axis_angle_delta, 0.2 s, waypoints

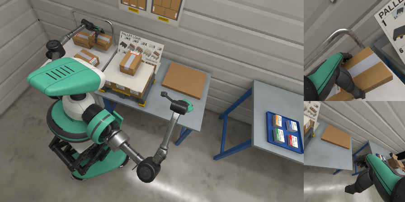R 415 -447 367, -1 0 -100, 100 -7 -1, 80, tips 15 -1 125, 21 94 126, 4 94 125, -12 95 122, -27 96 107. L 659 566 159, 1 0 -100, -95 -32 -1, 96, tips 14 16 121, 21 -112 121, 4 -111 123, -12 -111 119, -28 -104 102. Base. Camera -62 -525 1160, 45 26 -85, 64 -76 11

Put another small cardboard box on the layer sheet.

right position: -0.1 -0.1 0.0; rotation: 0.72 -0.69 0.02 0.1; thumb: 0.0 0.0 0.0; index: 0.0 0.0 0.0; middle: 0.0 0.0 0.0; ring: 0.0 0.0 0.0; little: 0.0 0.0 0.0
left position: -0.1 -2.2 4.6; rotation: 0.00 0.01 -1.00 0.9; thumb: -0.3 -1.9 0.3; index: -0.1 1.4 0.4; middle: 0.1 1.2 0.2; ring: 0.0 0.7 0.2; little: 0.0 0.0 0.0
